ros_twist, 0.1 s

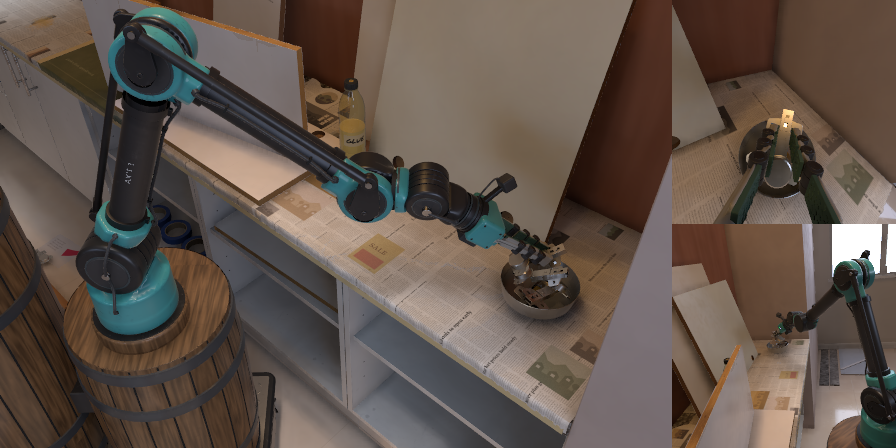R 995 -107 119, 82 0 -58, 1 -100 1, 17. Camera 658 -959 948, -2 75 -66, 100 0 -4

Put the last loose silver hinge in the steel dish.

twist: {linear: {x: -0.001, y: -0.007, z: -0.003}, angular: {x: 0.00, y: 0.00, z: 0.00}}
gripper: {position: 0.001}
